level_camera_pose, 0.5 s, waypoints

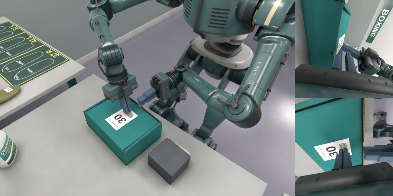R -74 559 496, 17 97 -19, 73 1 69, 2. L -22 551 533, -78 17 -60, -12 -99 -11, 10. Base. Camera 666, 0 71 70, 100 0 0
R481640374517597481573501569002 L494638383422517440488401489010 B500500500

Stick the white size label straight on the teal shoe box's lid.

R482643375517597481573500568006 L495638383422517440487401489010
